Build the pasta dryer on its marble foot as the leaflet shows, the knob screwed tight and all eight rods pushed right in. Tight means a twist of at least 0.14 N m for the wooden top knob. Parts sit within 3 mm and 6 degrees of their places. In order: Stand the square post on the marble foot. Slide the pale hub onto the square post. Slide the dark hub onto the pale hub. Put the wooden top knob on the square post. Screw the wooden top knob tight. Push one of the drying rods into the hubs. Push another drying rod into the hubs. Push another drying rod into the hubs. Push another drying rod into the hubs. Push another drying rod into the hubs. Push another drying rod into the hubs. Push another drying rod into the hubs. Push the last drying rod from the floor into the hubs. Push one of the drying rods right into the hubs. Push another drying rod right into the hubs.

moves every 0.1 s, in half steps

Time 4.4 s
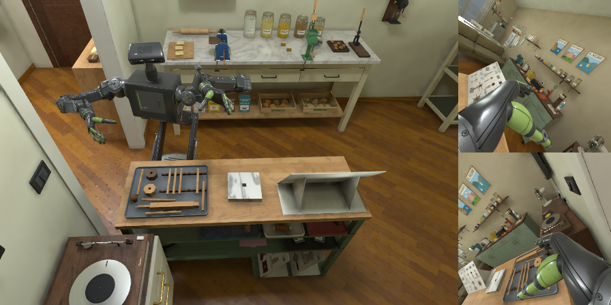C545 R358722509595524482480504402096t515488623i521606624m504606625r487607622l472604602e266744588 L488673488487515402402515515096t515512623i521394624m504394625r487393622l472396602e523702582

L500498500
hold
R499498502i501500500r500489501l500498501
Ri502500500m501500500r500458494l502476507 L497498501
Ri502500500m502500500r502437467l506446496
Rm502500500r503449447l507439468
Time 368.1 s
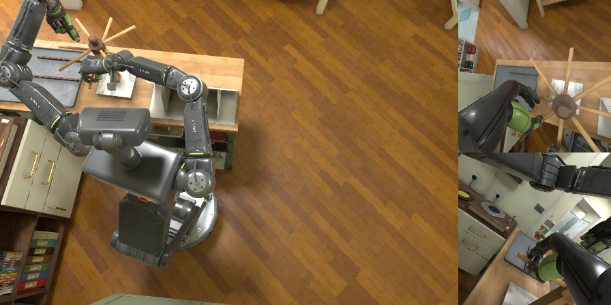C572 R366772413460591506409459509008t515534625i524556626m506557625r490543557l478541552e475733378 L354754448527587458555450433024t515473624i524434626m506434625r490460566l479461560e322729389

hold
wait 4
Rt499507498i499495498m500498499
Rt500502500i499498500m500499500
Rt500499500i500501500m500501500
R501498496t500497500i500503500m500503500
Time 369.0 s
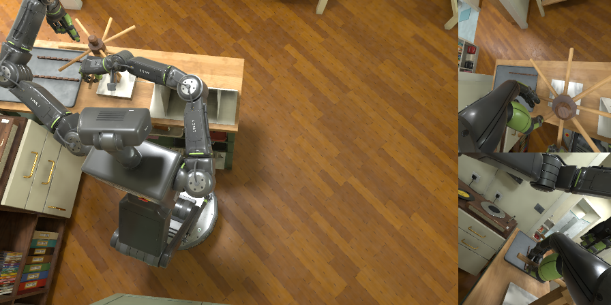C572 R366773413460591506409459509010t515533626i524557626m506558626r490543557l478541552e475733378 L354754448527587458555450433024t515473624i524434626m506434625r490460566l479461560e322729389

Rt500495500i500506500m500505500
Rt500492499i500511499m500508500r500500503l501498502
Rt500495499i499508499r500498506l501498505
Rt500498499i499504499r500499504
Rt500501500r500497504
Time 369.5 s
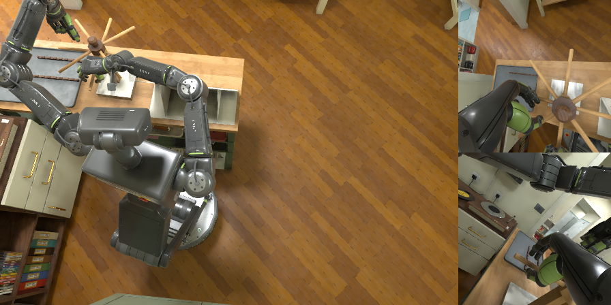C572 R366773413460591506409459509026t515526624i523567625m506566625r490542562l479539556e475732378 L354754448527587458555450433024t515473624i524434626m506434625r490460566l479461560e322729389

Ri500499500r500498504l500500502
hold
R502498494l500500502
Rr500501501
R505492493l500500502
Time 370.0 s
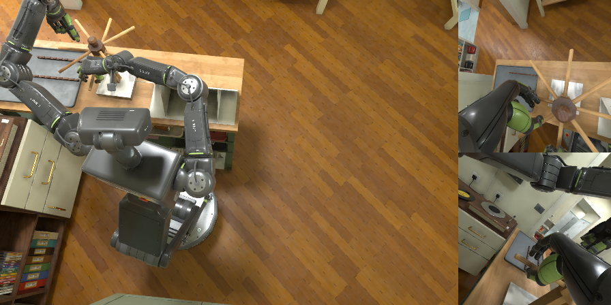C572 R366773413460591506409459509024t515527625i524566625m506566625r490540566l478539559e475732378 L354754448527587458555450433024t515473624i524434626m506434625r490460566l479461560e322729389

R509482493 L501496496
R517466493 L499492491498500499500
R523452495502502501500 L497484484497500497500e496492492
R529440496508508503500l501500500 L492474476495500496500e494478481
R535432498513516505500 L488466468494500494500e494466475
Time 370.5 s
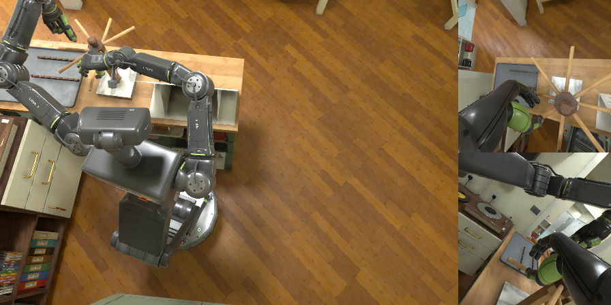C572 R372761413459591511410458512024t515527625i524566625m506566625r490541566l479539560e481724376 L352751444529584455554447435024t515473624i524434626m506434625r490460566l479461560e321727387

R539428497517520506500 L486462461492500493500e496460471
R543428498520522505500 L484460460490500492500e499456468
R544432501521524505500 L484462462490500492500e501456468
R544438501523524506500 L487464466492500493500e502460471
R544444501523524506500 L490472473493500495500e504470478
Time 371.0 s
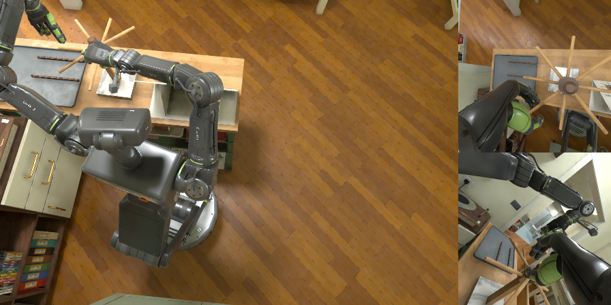C572 R383742414460583538417449522024t515527625i524566625m506566625r490541566l479539560e488698359 L348741435535578449550438440024t515473624i524434626m506434625r490460566l479461560e320716378

R544450501521524505500e481422410 L493482483494500498500e505482487
R536460500518520504500e482446430 L497492490e502492494
R525472500512514502500e488470457 L501496496500500500500
R515486501506508500500e490486480
Re492496493
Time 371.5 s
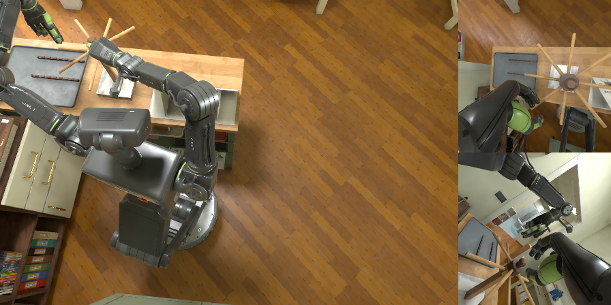C572 R390735414464577553421444527024t515527625i524566625m506566625r490541566l479539560e485684343 L348739433536577447550436441024t515473624i524434626m506434625r490460566l479461560e321713376

hold
hold
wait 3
R499498496
hold
hold
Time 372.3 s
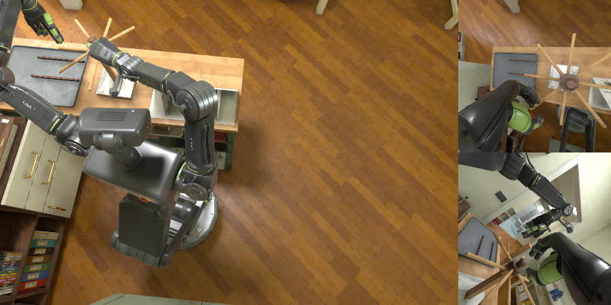C572 R390735414464577553421445527024t515527625i524566625m506566625r490541566l479539560e484684343 L348740433536577447550436441024t515473624i524434626m506434625r490460566l479461560e321713376

hold
hold
Re502504507
Re508508513
hold
Re508510513
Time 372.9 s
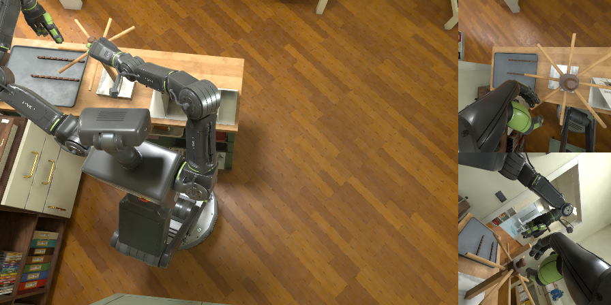C572 R390735414464577553421445527024t515527625i524566625m506566625r490541566l479539560e486685344 L348740434536577447550436441024t515473624i524434626m506434625r490460566l479461560e321713376

hold
Re509512516
L502496494
Re509512516
Re512516519
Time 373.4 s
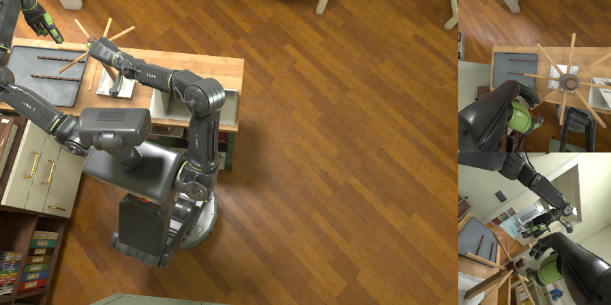C572 R390735414464577553421444527024t515527625i524566625m506566625r490541566l479539560e490688348 L348739433536577447550436441024t515473624i524434626m506434625r490460566l479461560e321713376

Re512516519
Re512516521
Re513520522
R501500498500502500500e511522523
R502502501499506502500
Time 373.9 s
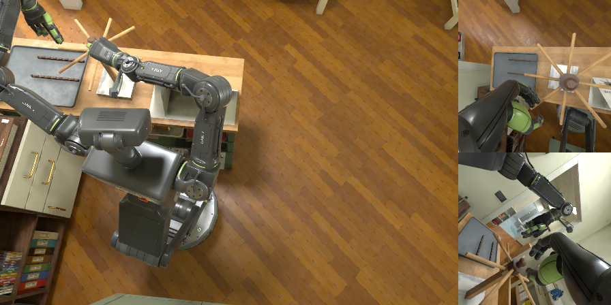C572 R390735415464577553421445527024t515527625i524566625m506566625r490541566l479539560e494693353 L348740433536577447550436441024t515473624i524434626m506434625r490460566l479461560e321713376

R505504504496514505500
R510510508494522506500e501522522
R511512510491528507500e501530528
R512514513489532507500e494530530
R511516512489532507500e487528529
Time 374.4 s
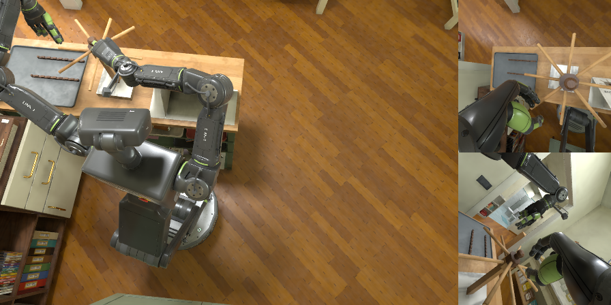C572 R392738418471579554433443548024t515527625i524566625m506566625r490541566l479539560e495700359 L348739433536577447550436441024t515473624i524434626m506434625r490460566l479461560e321713376

R510514514491532507500e484530528
R512514515491534507500e482530527
R512514513489534507500e477526522
R512514513489532507500e472514513
R512516515489532507500e468504508
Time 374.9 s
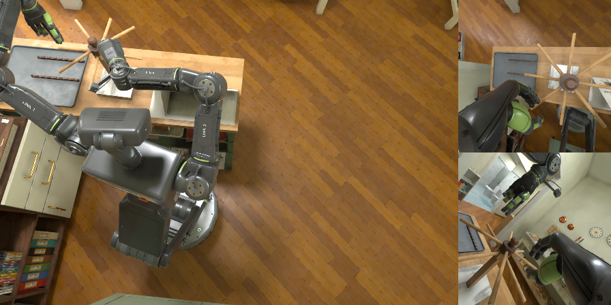C572 R396743423482583552456446571024t515527625i524566625m506566625r490541566l479539560e491706366 L348740433536577447550436441024t515473624i524434626m506434625r490460566l479461560e321713376

R512514515491532507500e464500504
R512514515491534507500e463502504
R514514515489534507500e463506504
R514516515489532507500e464508504
R513520517491528507500e469514510
